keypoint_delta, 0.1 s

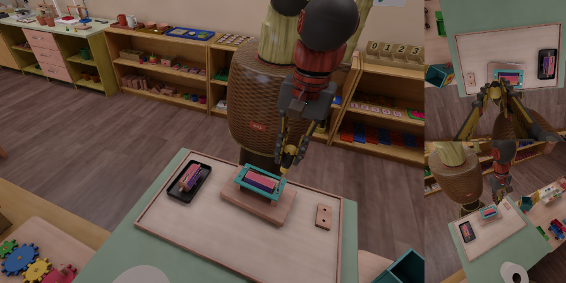R 175 375 392, 0 100 -1, -88 0 47, 24. Camera 1312, 0 65 76, 100 0 0

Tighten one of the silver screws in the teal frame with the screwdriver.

R499504498492499504509499498
